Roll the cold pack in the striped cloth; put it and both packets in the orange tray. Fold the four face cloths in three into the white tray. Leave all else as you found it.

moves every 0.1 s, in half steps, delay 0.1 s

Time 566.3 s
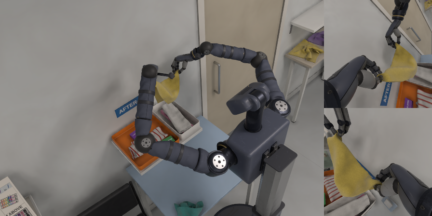C545 R489774585461590480412469535000t516542623i521557625m504555625r487552621l473554610e605769588 L458751545478595523485520403000t518459622i521442625m505444625r488447622l473445609e450756448

R501476492529492486500 L496518494501516510500
R501474492529492486500 L496520494501516510500
R501474492529492486500 L496522494501516510500
R501474490531492486500m500498499 L496524496501516512500
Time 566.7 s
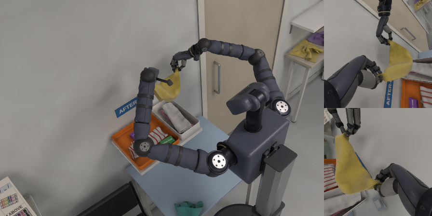C545 R489769584471596498407472523000t516542623i521557625m504555625r487552621l473554610e600762585 L457755544474593527472519406000t518458622i521442625m505444625r488447622l473445609e449760446

R501476490531492486500e483460479 L498526494501516512500
R501476490531492486500 L498526494501516512500e493516482
R501476490531492486500 L498526494503516512500
R501474490531492486500 L498528494503516512500
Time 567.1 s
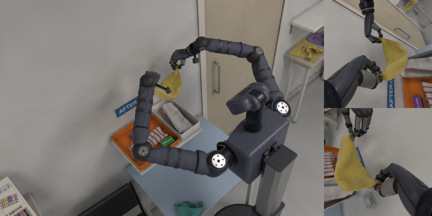C545 R490764583481596520403478512000t516542623i521557625m504555625r487552621l473554610e597754580 L456760543469590531459517410000t518458622i521442625m505444625r488447622l473445609e447764443

R501476490531490486500 L498530496501516512500
R501478492531490486500 L498530496501516512500
R501478492531492486500 L498532496501516512500
R503478490531492486500 L498532496503516512500
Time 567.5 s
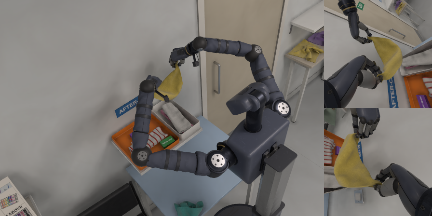C545 R490759582488591541401487501000t516542623i521557625m504555625r487552621l473554610e593748576 L456767542465586537447514416000t518458622i521442625m505444625r488447622l473445609e445768440

R503478490531492486500 L500534494503516512500
R501478488531490486500 L500534494501516510500
R501478490531492486500e492472475 L500534496501516510500
R501480490529492486500 L500532498501514510500
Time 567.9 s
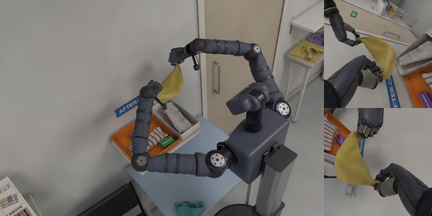C545 R490754581494579560400498492000t516542623i521557625m504555625r487552621l473554610e590743572 L455774541462582542436510424000t518458622i521442625m505444625r488447622l473445609e444773437

R501484492525494488500 L502528498501512510500
R502486494519494491500 L502522498501510508500
R502490496512496495500 L502516500500508506500
R502494498508498497500 L500510500
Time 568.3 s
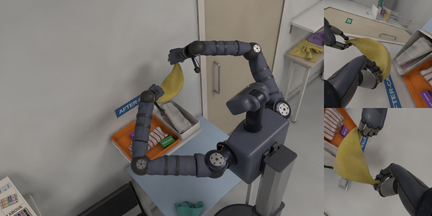C545 R491750580496568573401508488000t516542623i521557625m504555625r487552621l473554610e589739568 L455780541460579547429506429000t518458622i521442625m505444625r488447622l473445609e443777435

L500504500500502500500
hold
hold
R500500500
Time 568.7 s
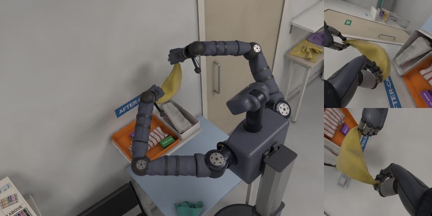C545 R491749579497566575401509488000t516542623i521557625m504555625r487552621l473554610e589738567 L455781541461579547428506431000t518458622i521442625m505444625r488447622l473445609e443778434

L502500500
hold
hold
hold
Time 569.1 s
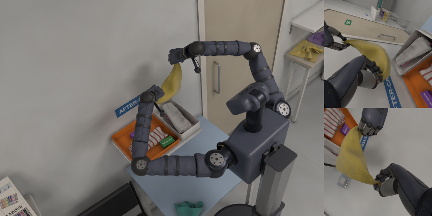C545 R491749580497567575401509488000t516542623i521557625m504555625r487552621l473554610e588738567 L455781541461579547428506431000t518458622i521442625m505444625r488447622l473445609e443778434

hold
hold
hold
hold
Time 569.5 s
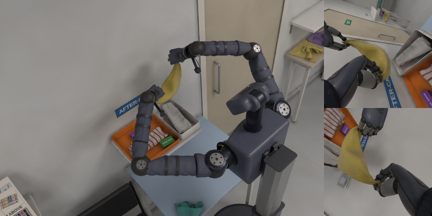C545 R491749580497567575401509488000t516542623i521557625m504555625r487552621l473554610e588738567 L455781541461579547428506431000t518458622i521442625m505444625r488447622l473445609e443778434

hold
hold
hold
hold
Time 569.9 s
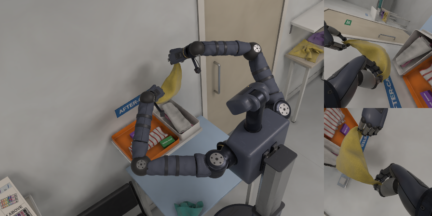C545 R491749580497567575401509488000t516542623i521557625m504555625r487552621l473554610e588738567 L455781541461579547428506431000t518458622i521442625m505444625r488447622l473445609e443778434

hold
hold
hold
hold
hold
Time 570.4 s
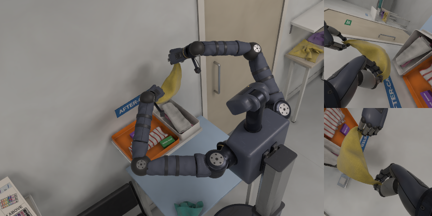C545 R491749580497567575401509488000t516542623i521557625m504555625r487552621l473554610e588738567 L455781541461579547428506431000t518458622i521442625m505444625r488447622l473445609e443778434

L500498500t498497499i500504499r500499500
Lt498501500i500502500m499499500r500496500l500497500
Lt497508502i500497501m499495501r500492500l499492500
Lt497510502i500496501m500494501r500492500l499491500
L500498500t498509501i500496500r500494500l500494500
Lt500504501
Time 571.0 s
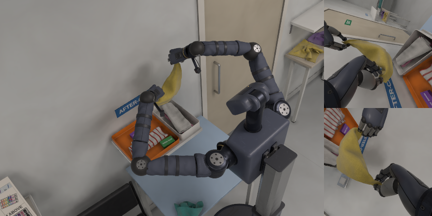C545 R491749580497567575401509488000t516542623i521557625m504555625r487552621l473554610e588738567 L455781541461579547428506431010t515465624i521440626m504440625r488440622l472438609e443778434

Lt500501500
hold
Lt500502500i500497500m500497500r500497500l500497500
hold
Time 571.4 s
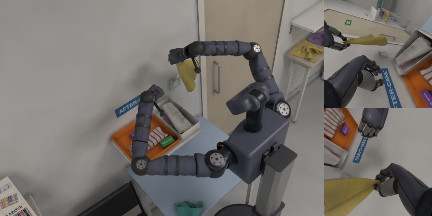C545 R491749580497567575401509488000t516542623i521557625m504555625r487552621l473554610e588738567 L455780541461579547428506431016t515469624i521438625m504438626r487437622l473435609e443778434

Lt500502500
Li499500500m500500499r500500499l500500499
L502498498t500503500i500497500m500497500r500497500l500497500
Lr500497500l500497500
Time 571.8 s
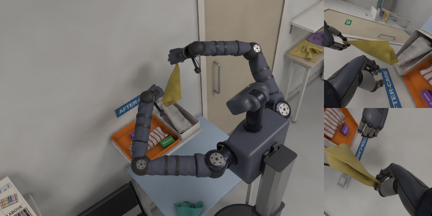C545 R491749580497567575401509488000t516542623i521557625m504555625r487552621l473554610e588738567 L455780541461579547428506431021t515471625i521435625m504435625r487435621l473433609e443778434

L500498500
Li499500500m499500500e502490498
L502500498500500502500t500501500i500499500m500499500
L502500496502500502500i500501500m500500499
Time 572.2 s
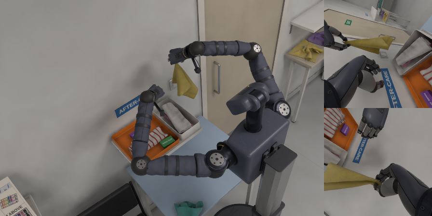C545 R491749580497567575401509488000t516542623i521557625m504555625r487552621l473554610e588738567 L455780541461579547428506431026t515474625i521432625m504432626r487432621l473430609e443777434

L506502494502502502500t500503500i500498500m500498500r500498500l500498500
L509504491504502504500t500501500i500499500m500499500r500499500l500499500
L511506487504502506500t500503500i500496500m500496500r500497500l500497500
L513510483504504506500t501500500i500499500m500499500r500499500l500499500
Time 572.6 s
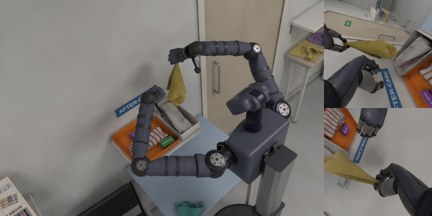C545 R491749580497567575401509488000t516542623i521557625m504555625r487552621l473554610e588738567 L456781540459577549428505431029t514476625i521431625m504431625r487430622l473429609e443777432

L513514483506504506500t501503500i500497500m500497500r500497500l500497500
L513516483508504506500
L513516483507504508500
L515518483509504511500t500501500
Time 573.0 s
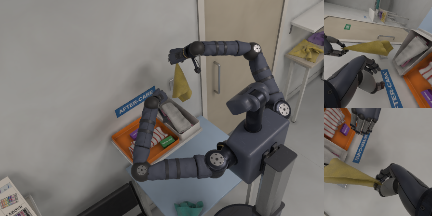C545 R491749580497567575401509488000t516542623i521557625m504555625r487552621l473554610e588738567 L459783536457573553426504433035t515478625i521428625m504428625r487428622l473426609e443780427

L521524487511504511500
L525528492513504513500
L530530496513506515500
L534532498513506515500
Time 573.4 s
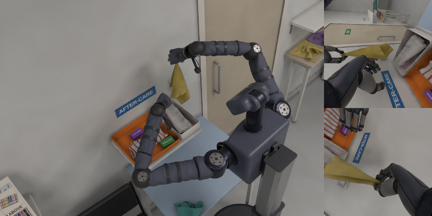C545 R491749579497567575401509488000t516542623i521557625m504555625r487552621l473554610e588738567 L463788534452564560423503436036t515479625i521428625m504427625r487427622l473425609e444783421

L532532500513506513500
L530528502511504511500
L522522501507502508500
L514514501506502504500
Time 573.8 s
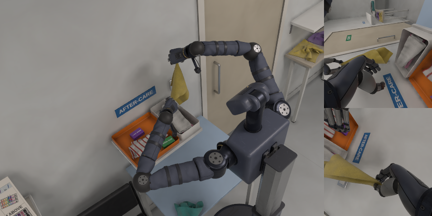C545 R491749580497567575401509488000t516542623i521557625m504555625r487552621l473554610e588738567 L470794534448553567421500439036t515479625i521428625m504427625r487427622l473425609e444786418

L508506501
hold
hold
hold
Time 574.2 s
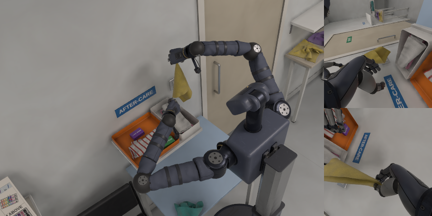C545 R491749580497567575401509488000t516542623i521557625m504555625r487552621l473554610e588738567 L472796534448550569420500440036t515479625i521428625m504427625r487427622l473425609e444787418

hold
L500500500
hold
hold
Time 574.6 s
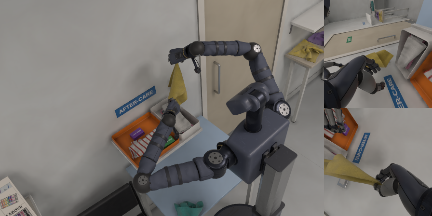C545 R491749580497567575401509488000t516542623i521557625m504555625r487552621l473554610e588738567 L472796534448550569420500440036t515479625i521428625m504427625r487427622l473425609e444787418

hold
hold
hold
hold
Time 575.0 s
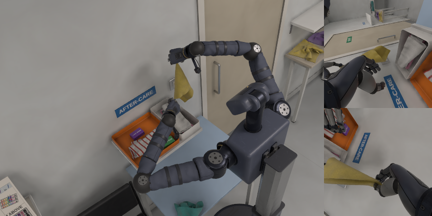C545 R491749580497567575401509488000t516542623i521557625m504555625r487552621l473554610e588738567 L472796534448550569420500440036t515479625i521428625m504427625r487427622l473425609e444787418

hold
hold
hold
hold
